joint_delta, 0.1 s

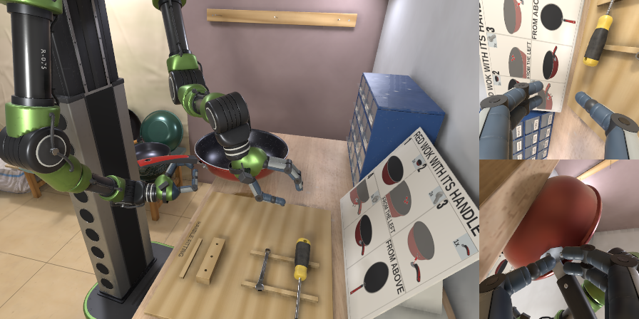R joints -89 -25 71 75 73 -92, 261 14 929, 55 73 41, -79 29 54, 8, tips 0 -13 129, 12 12 130, -12 12 131. L joints -47 26 77 -13 -91 55, 597 -158 1029, 83 11 -55, -53 -12 -84, 46, tips 0 32 145, 12 -31 146, -12 -31 146. Torso joints 753. Base. Camera 679 -742 1439, -29 82 -49, 94 34 2

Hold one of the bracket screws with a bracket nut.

R500500500500500500501t500500500i500500500m500500500 L506493500485527350501t500500500i500500500m500500500 B500500500
